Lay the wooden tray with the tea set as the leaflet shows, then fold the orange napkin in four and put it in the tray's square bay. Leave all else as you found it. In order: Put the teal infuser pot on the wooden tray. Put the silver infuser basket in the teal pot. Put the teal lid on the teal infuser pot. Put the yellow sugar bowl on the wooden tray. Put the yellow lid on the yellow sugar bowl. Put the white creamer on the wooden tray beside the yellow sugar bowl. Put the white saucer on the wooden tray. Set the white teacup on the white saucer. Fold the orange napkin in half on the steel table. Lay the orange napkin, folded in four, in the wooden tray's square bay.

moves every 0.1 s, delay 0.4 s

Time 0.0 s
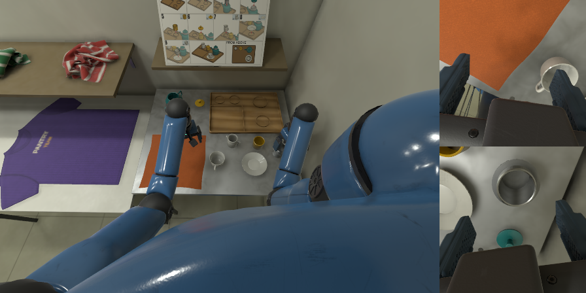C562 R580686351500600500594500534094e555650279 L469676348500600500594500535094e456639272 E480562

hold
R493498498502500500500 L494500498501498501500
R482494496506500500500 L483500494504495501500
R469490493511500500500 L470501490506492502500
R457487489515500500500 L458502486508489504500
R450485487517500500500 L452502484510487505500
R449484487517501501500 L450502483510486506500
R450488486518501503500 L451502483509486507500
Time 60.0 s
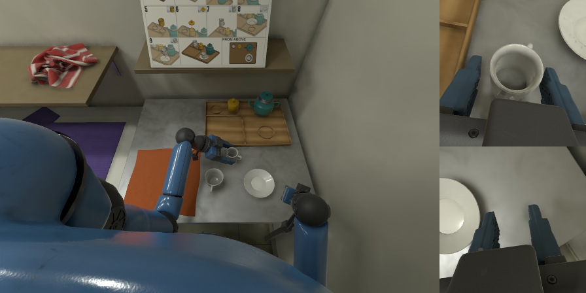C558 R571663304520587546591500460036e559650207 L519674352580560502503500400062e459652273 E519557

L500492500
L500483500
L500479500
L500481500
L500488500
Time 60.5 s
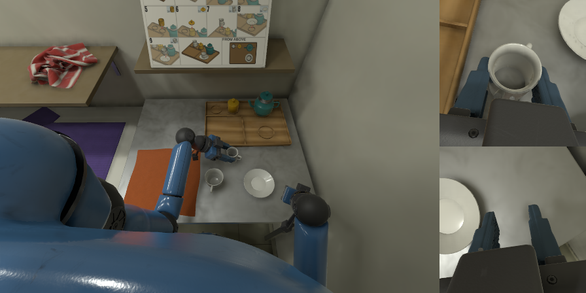C558 R571663304520587546591500460036e559650207 L519674351580560502503500400049e459652272 E519557

hold
hold
hold
L496498512500498500500
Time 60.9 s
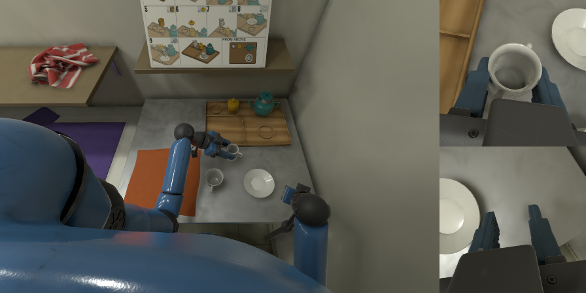C558 R571663304520587546591500460036e559650207 L519667351580560502503500400049e459652274 E519557

L491496526500496500500
L487495540500494500500
L485496550500492501500
L484496555500491501500
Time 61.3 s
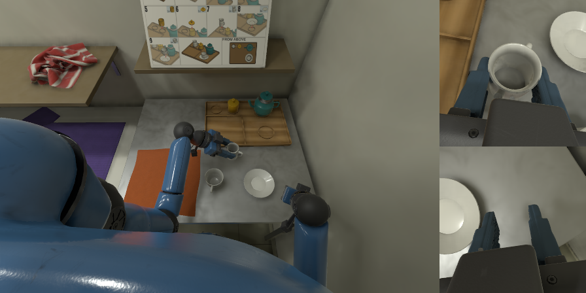C558 R571663304520587546591500460036e559650207 L518666352580560502503500400049e459652274 E519557

L485496555500492500500
L485497555500492500500
L486498556500492501500
L487499556500492501500
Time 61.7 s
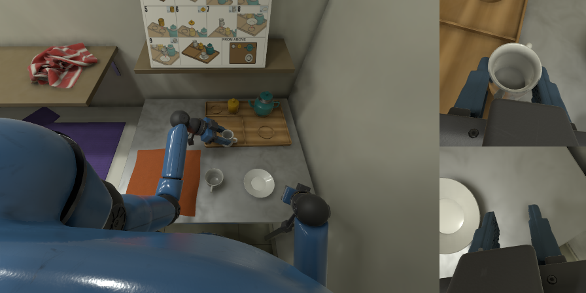C558 R571663304520587546591500460036e559650207 L513664371579560510512500401049e459649286 E519557

L488500556500492500500
L488501556500492500500
L489503554501493501500
L491506549501494501500
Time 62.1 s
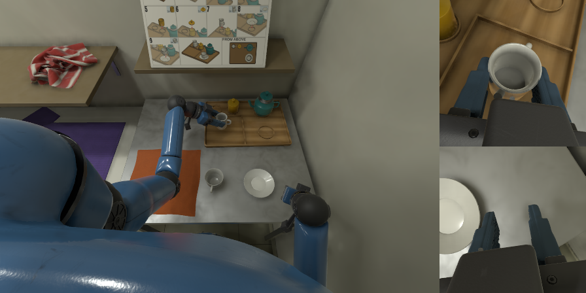C558 R571663304520587546591500460036e559650207 L507663395577561518524499403049e458643304 E519557

L492509541500495500500
L495513526500496500500
L498516511
L500516502
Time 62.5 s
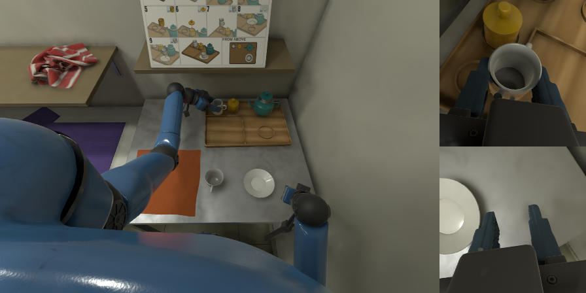C558 R571663304520587546591500460036e559650207 L502664419575561526533499406049e457631321 E519557

L500511500500500501521
L500506500
L500502500
hold
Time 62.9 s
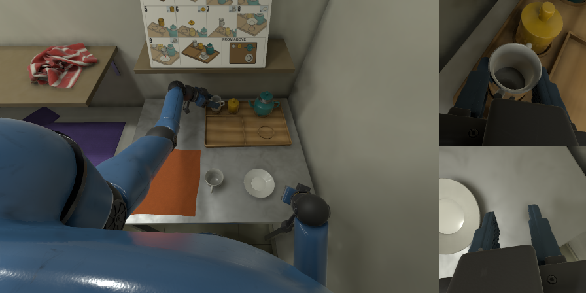C558 R571663304520587546591500460036e559650207 L500670429574561529537499407049e457619333 E519557

hold
hold
hold
hold
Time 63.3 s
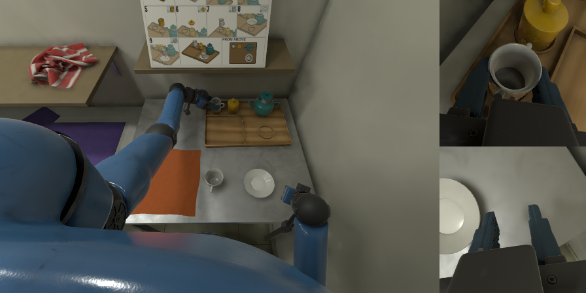C558 R571663304520587546591500460036e559650207 L500673429574561529537499407057e457617334 E519557

L495490498
L489479495
L486474490500499499500
L487473484499499499500
L495480471497497499500
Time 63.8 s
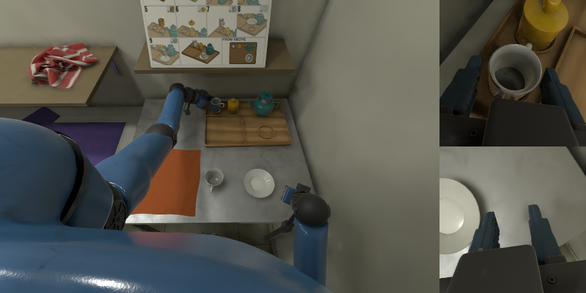C558 R571663304520587546591500460036e559650207 L500672429574561529537499407070e457618334 E519557

L504489458495495498500
L512497449492495499500
L515500446489497501496
L517504445486498503500
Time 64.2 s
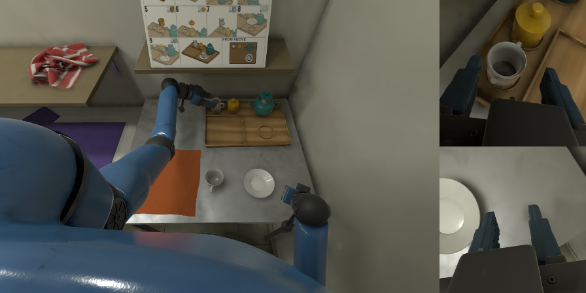C558 R571663304520587546591500460036e559650207 L494661423573561530539498408070e455625327 E519557

L518507446484499504494
L519508448482500504500
L519509451481501504497
L519509454481501504500
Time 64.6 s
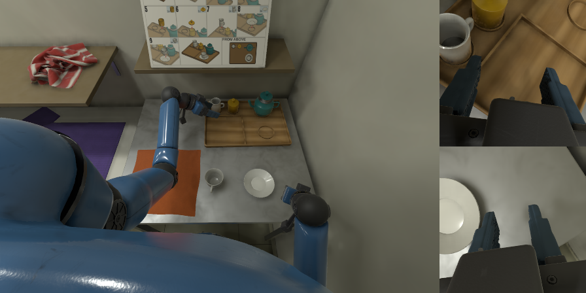C558 R571663304520587546591500460036e559650207 L499660401571565527546486412070e456639310 E519557

L519508455480500503500
L519507456480500502500
L519506456481499501495
L518506457481498500500
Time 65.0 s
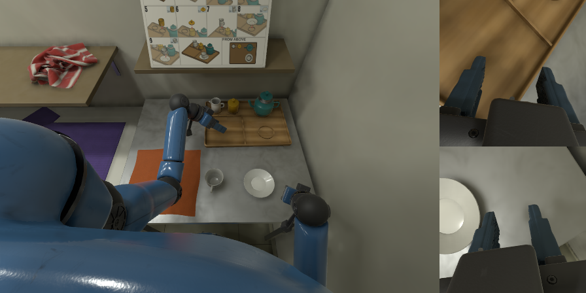C558 R571663304520587546591500460036e559650207 L507663379566574509548467419061e460645299 E519557

L517506458481498500500
L517505460481497499500
L517504460481496499495
L517503461481496498500
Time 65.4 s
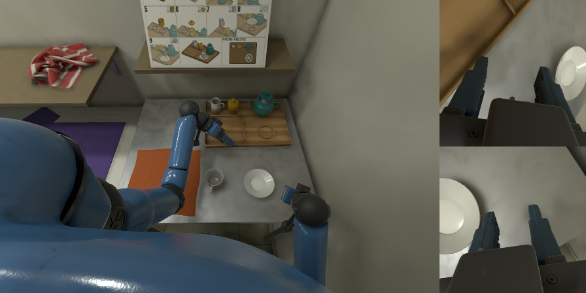C558 R571663304520587546591500460036e559650207 L515666360564576488551447432056e463647293 E519557

L517503463482496497500
L514503469485496497500
L510502477489496498500
L506501488494498499500
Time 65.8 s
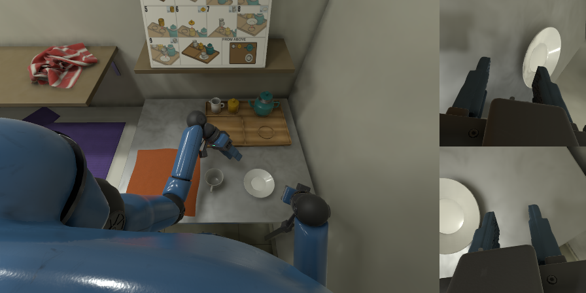C558 R571663304520587546591500460036e559650207 L522668342566569471553430453051e463649286 E519557

L502500496
hold
hold
L504506498500500500496
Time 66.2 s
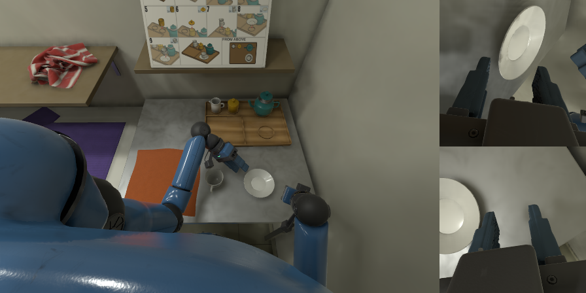C558 R571663304520587546591500460036e559650207 L528669330570560462553420471051e462651279 E519557

L510511495500500500493
L514514492
L516514492
L515512492
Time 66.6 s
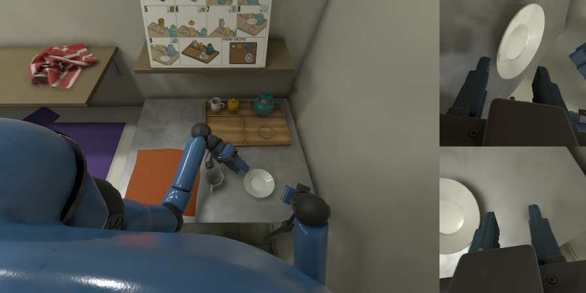C558 R571663304520587546591500460036e559650207 L528670330570560461553420472051e462651278 E519557

L511507493
L506503496
hold
hold
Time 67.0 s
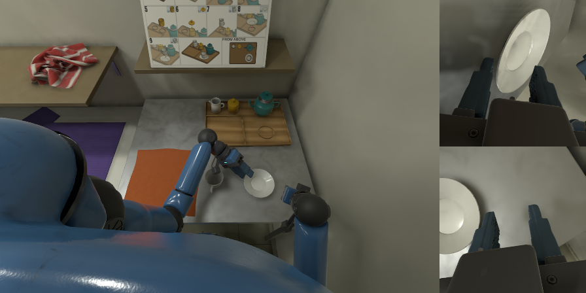C558 R571663304520587546591500460036e559650207 L534676327570560461553420472044e463651277 E519557

L500500500501500500460
L500500500501500500460
L500500500500500500460
L500499500
L500499500500500499460
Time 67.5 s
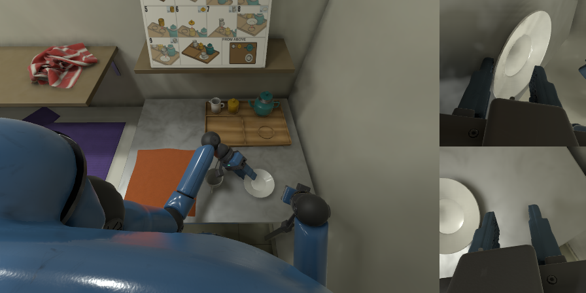C558 R571663304520587546591500460036e559650207 L537677325570560461553420472044e463651276 E519557

hold
hold
hold
L499500500
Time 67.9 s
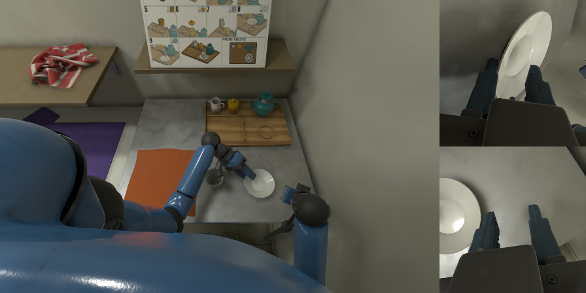C558 R571663304520587546591500460036e559650207 L537677325570560462553420471027e463651275 E519557

L499494500
L499486500
L500480500500500501500
L500480500
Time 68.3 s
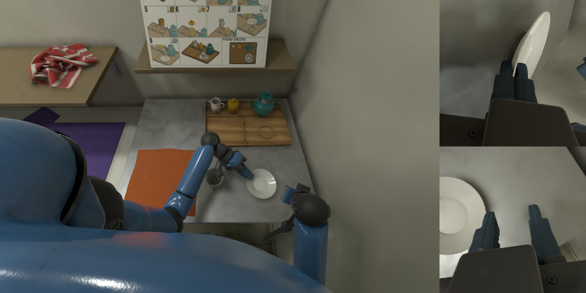C558 R571663304520587546591500460036e559650207 L537676325571559461551419471005e463651275 E519557

L500487500
hold
hold
hold
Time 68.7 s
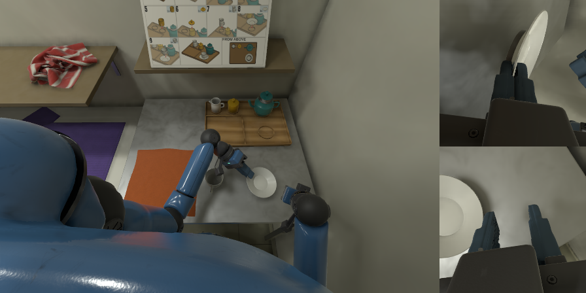C558 R571663304520587546591500460036e559650207 L537671325570560462553420471005e463651276 E519557

L503498512500496499500
L507497526500491499500
L510496541500487500500
L512495551500483500500
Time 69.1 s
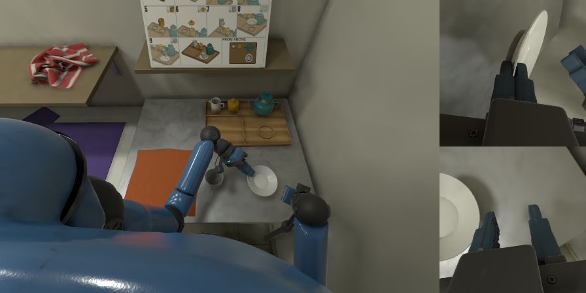C558 R571663304520587546591500460036e559650207 L537668325570560462553420471005e463651277 E519557

L513495556500481500500
L513495557500481500500
L513496557500481499500
L513497557501481499500
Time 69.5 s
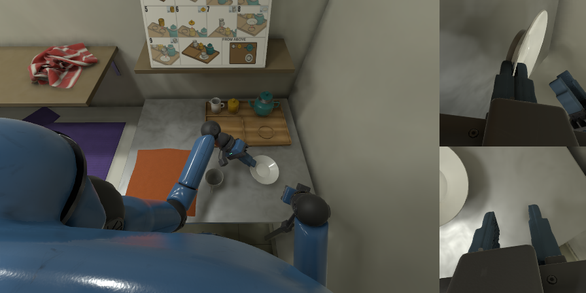C558 R571663304520587546591500460036e559650207 L540667339575560473556420480005e465650282 E519557

L512498556501481500500
L511501553500482500500
L509508542500486500500
L507514530501490500500
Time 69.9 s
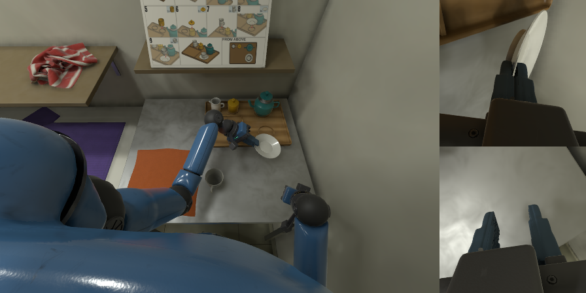C558 R571663304520587546591500460036e559650207 L546666363580560494560420497005e469646293 E519557

L504516516501494500500
L503515505
L506510500
L508505500500500499540
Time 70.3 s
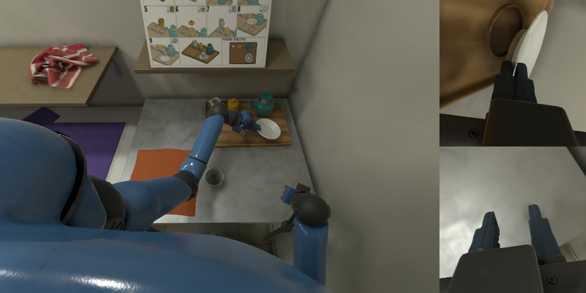C558 R571663304520587546591500460036e558650207 L550668384579560513559420510005e473642302 E519557

L506501501500500500540
L503501500500500500540
L502501500500500500540
L502501500500500500540
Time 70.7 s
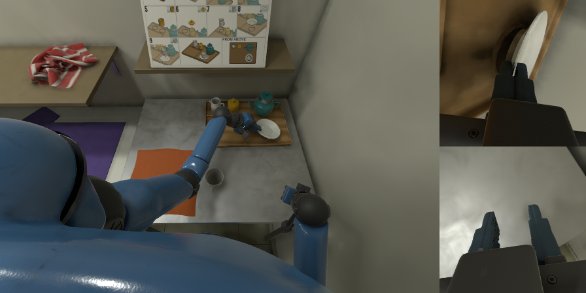C558 R571663304520587546591500460036e559650207 L553674387578560516559420512005e475640304 E519557

L501500500500500500540
hold
hold
hold
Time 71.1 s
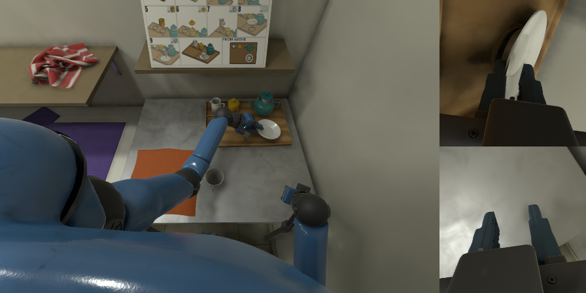C558 R571663304520587546591500460036e559650207 L554674387578560516559420512026e475640304 E519557

hold
hold
hold
R497500498499502500514 L491495497500501500500
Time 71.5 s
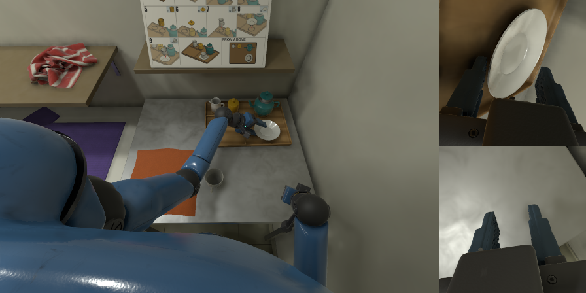C558 R571663304520587546591500460036e559650207 L554674387578560516559420512059e476640305 E519557

R493499497498505501540 L482490493500501502500
R488498495497508501540 L474487486499502505500
R486498494496509502540 L470486478498504509500
R488498495497508502540 L467484472498505512500
R492498496498506501500 L466483469498506514500
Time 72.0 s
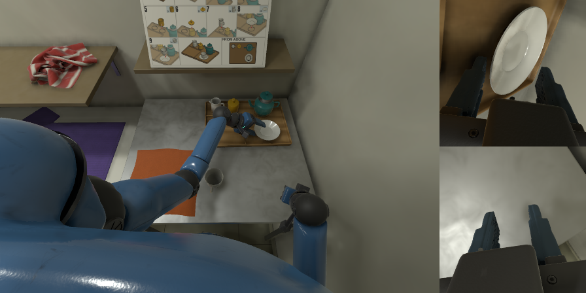C558 R570663303521587545591500457036e559650207 L551672386578560516559420512059e474640304 E519557

R496499498499504501500 L466482468498507515500
L467483469498507514500
L472487475498505512500
L480490482499504509500
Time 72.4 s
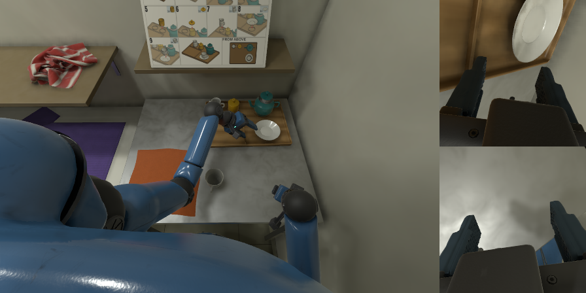C558 R565662301524589538585500447089e561651211 L538666376569571510571430510059e471644298 E519557

L490494490
L497499497499501502500
hold
hold
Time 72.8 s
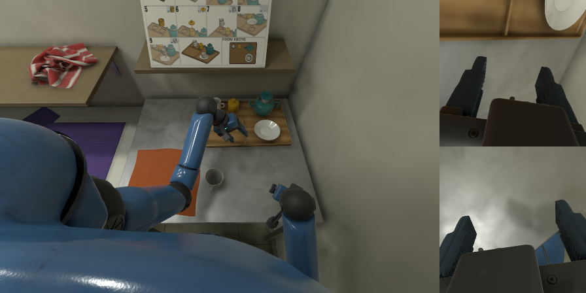C558 R564662301524590537583500445093e561651213 L525659365555583504583445505059e468646295 E519557

L500499500
R500496499e500497500 L500496500e500497500
R500490499e500490500 L500490500e500491499
R500484500e500483500 L500484500e500484499
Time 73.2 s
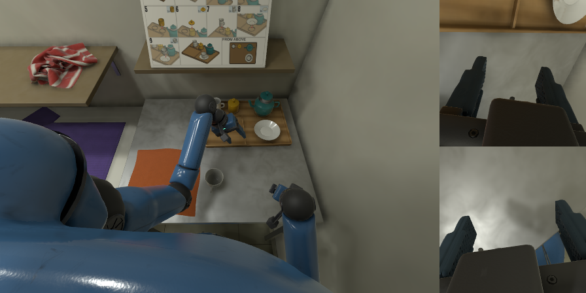C558 R564662301524590537583500445093e561651213 L523659363553585502585447504059e468646295 E519557

R500479500e500480502 L500478500e500480500
R500474500e499480505 L500474499e501479502
R500475500e500480504 L500476499e500479501
R500479500e500480501 L500479500e500480500
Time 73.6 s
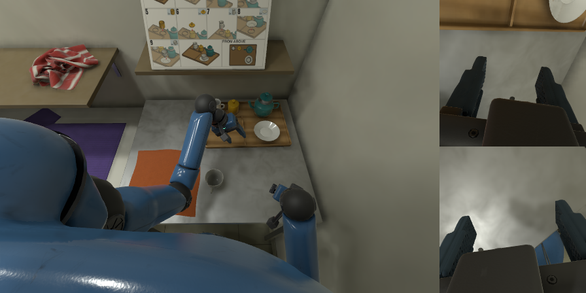C558 R564661301524590537583500445093e561652213 L523658363553585502585447504059e468647295 E519557

R500481499e500480500 L500480500e500480500
R500481499e500480500 L500480500e500480500
R500480500e500480500 L500480500e500480500
R500480500e500480501 L500480500e500480499
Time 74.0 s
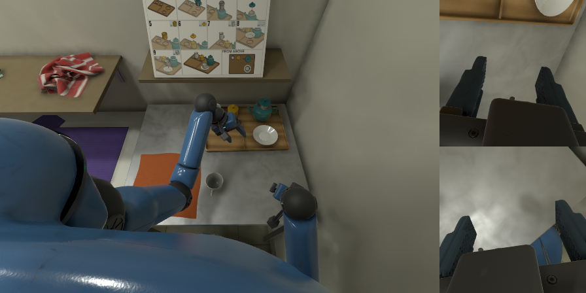C558 R564660301524590537583500445093e561653214 L523657363553585502585447504059e469647296 E519557

R500481500e500480500 L500480500e500480499
R500480500e500480500 L500480500e500480499
R500480500e500480500 L500481500e500480499
R500480500e500480500 L500480500e500480499
